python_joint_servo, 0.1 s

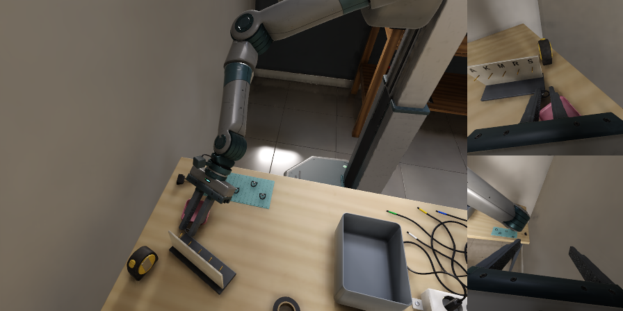R joints 40 17 -27 142 -128 89 -4, 509 23 442, 46 78 -43, 88 -36 30, 128. L joints 66 -5 118 86 -14 -30 109, 565 682 18, 35 63 -69, 87 -49 0, 22. Torso joints 898. Camera 362 1061 739, 13 -68 -72, -98 -18 -1
right.servo_j([0.703, 0.301, -0.475, 2.485, -2.234, 1.561, -0.066])
right.gripper.move(0.128)
left.servo_j([1.152, -0.090, 2.052, 1.496, -0.236, -0.521, 1.901])
left.gripper.move(0.022)
torso.move(0.898)

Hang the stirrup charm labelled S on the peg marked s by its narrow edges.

left.servo_j([1.171, -0.101, 2.052, 1.535, -0.244, -0.541, 1.898])
left.gripper.move(0.021)
